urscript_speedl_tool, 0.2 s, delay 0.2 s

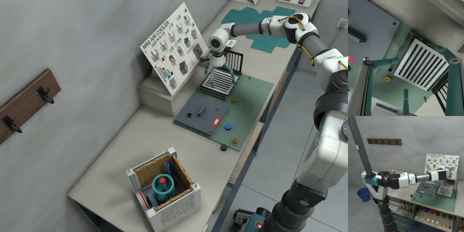R 154 1139 1145, -1 100 -1, 51 2 86, 137, tips 0 -29 200, 85 49 198, -85 49 198. Base. Camera 1217, -5 78 63, 100 7 0

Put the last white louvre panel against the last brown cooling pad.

speedl(in_tool([-0.002, 0.010, 0.048, 0.00, 0.00, 0.00]), a=5)
rq_move(45)
set_thumb([0.000, 0.000, 0.000])
set_index([0.005, 0.002, -0.001])
set_middle([-0.005, 0.002, -0.001])
set_base([0.000, 0.000, 0.00])
